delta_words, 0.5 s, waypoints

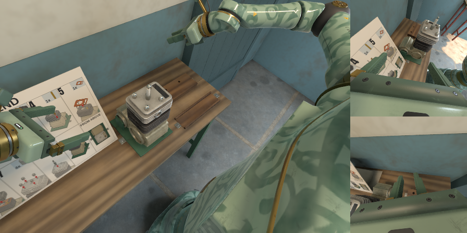R 56 416 607, -68 65 33, 43 0 90, 28. L -201 434 240, 46 58 67, 83 -1 -56, 110. Base. Camera 1457, 12 83 55, 99 -15 0

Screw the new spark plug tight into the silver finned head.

R right 6 down 1 away 16 tipaway 2 ccw 5 tipleft 4 L right 0 open 1 B500500500
